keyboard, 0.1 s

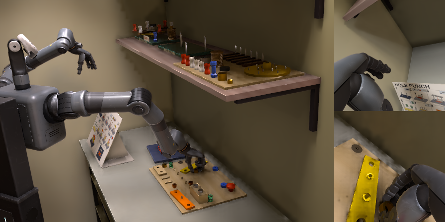R 75 932 1770, 0 100 0, 94 0 35, 16, tips 17 29 123, 25 61 125, 6 63 125, -13 40 65. L -471 464 2106, 0 100 0, -49 0 -87, 96, tips 17 13 122, 29 -106 123, 6 -107 125, -18 -107 121. Base. Camera 1779, -2 33 94, 100 7 0

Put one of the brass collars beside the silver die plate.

R> a1 r4 w1 x15 index 0 -1 0 middle 0 -1 0 ring 0 0 -2
